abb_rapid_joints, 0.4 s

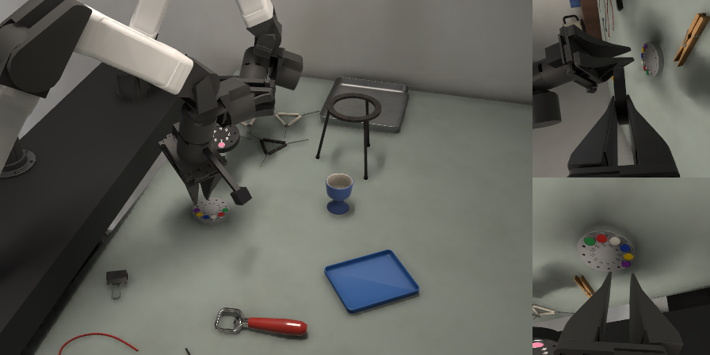R joints 51 38 91 50 67 -89, 301 40 53, -29 27 -92, -65 -76 -2, 21. L joints -13 27 130 44 18 -22, 294 193 113, 10 -95 -30, -3 29 -96, 12. Camera 647 -751 728, -22 77 -60, 97 25 -3
T_ROB_R: MoveAbsJ [50.9,38.0,91.0,49.5,66.5,-88.8], vmax, fine, tool0;
T_ROB_R: g_MoveTo 20.9;
T_ROB_L: MoveAbsJ [-12.8,27.4,129.5,43.6,18.4,-21.8], vmax, fine, tool0;
T_ROB_L: g_MoveTo 11.6;

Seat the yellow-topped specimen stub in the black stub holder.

T_ROB_R: MoveAbsJ [50.9,38.4,91.6,49.0,66.7,-89.2], vmax, fine, tool0;
T_ROB_L: g_MoveTo 1.6;
